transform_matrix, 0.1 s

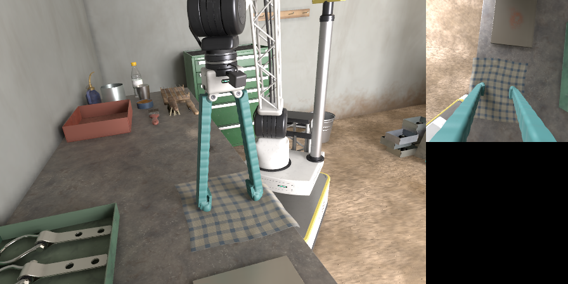R 788 158 824, 0 0 -100, 70 -71 0, 100. Camera 1267 435 1220, -76 -50 -41, -51 85 -8
matrix: 0.711 0.703 0.000 0.788 0.703 -0.711 -0.002 0.158 -0.001 0.002 -1.000 0.824; gripper: 0.100

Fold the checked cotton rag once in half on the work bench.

matrix: 0.711 0.703 0.006 0.788 0.703 -0.711 -0.009 0.159 -0.003 0.011 -1.000 0.824; gripper: 0.090
